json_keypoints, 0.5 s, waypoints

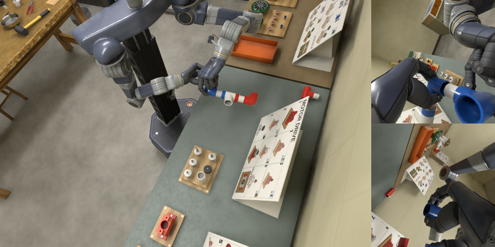R 371 66 225, 87 48 -11, -49 87 -6, 27, tips 14 23 124, 23 64 125, 5 67 125, -10 43 56, -22 42 51. L 430 -10 268, 31 -27 -91, 20 96 -22, 25, tips 16 -23 124, 24 -64 125, 7 -63 125, -10 -43 56, -22 -42 51. Base. Camera 886 -389 1072, -45 22 -87, 68 72 -16
{"right": {"points": [266.6, 7.4, 238.4, 382.4, 45.0, 226.8, 359.1, 86.1, 224.1], "thumb": [14.4, 22.9, 124.1], "index": [23.3, 63.8, 125.1], "middle": [5.4, 66.8, 124.7], "ring": [-10.2, 42.5, 55.6], "little": [-22.0, 41.8, 50.5]}, "left": {"points": [393.6, 22.6, 377.4, 434.9, 11.9, 263.0, 426.0, -31.5, 272.9], "thumb": [16.2, -23.2, 124.4], "index": [23.9, -63.8, 125.4], "middle": [7.3, -63.5, 125.2], "ring": [-10.0, -43.3, 55.9], "little": [-21.9, -42.1, 50.6]}, "base": [0.0, 0.0, 0.000]}

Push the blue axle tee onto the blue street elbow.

{"right": {"points": [273.0, -4.4, 241.7, 385.3, 39.5, 229.8, 369.2, 68.0, 228.0], "thumb": [16.8, 54.9, 113.1], "index": [21.1, 47.1, 119.2], "middle": [5.2, 51.8, 118.7], "ring": [-10.3, 42.8, 55.3], "little": [-21.6, 41.8, 50.5]}, "left": {"points": [393.1, 22.6, 377.8, 433.3, 4.8, 265.1, 427.4, -24.2, 271.7], "thumb": [17.7, -56.3, 113.4], "index": [21.0, -44.6, 118.2], "middle": [6.2, -50.4, 119.3], "ring": [-10.3, -42.8, 55.6], "little": [-21.6, -42.1, 50.5]}}
